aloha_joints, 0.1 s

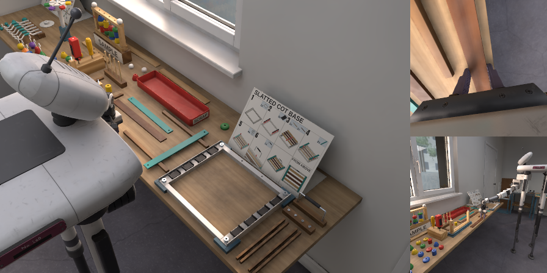R joints -84 79 104 40 86 72 133, 542 609 13, 1 1 -100, -100 0 -1, 37. Torso joints 659. Base. Camera -52 -725 1310, 48 55 -68, 75 -66 0
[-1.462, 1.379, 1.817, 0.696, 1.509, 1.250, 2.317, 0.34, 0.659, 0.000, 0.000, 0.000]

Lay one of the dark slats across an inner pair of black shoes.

[-1.477, 1.397, 1.816, 0.729, 1.507, 1.263, 2.302, 0.00, 0.659, 0.000, 0.000, 0.000]
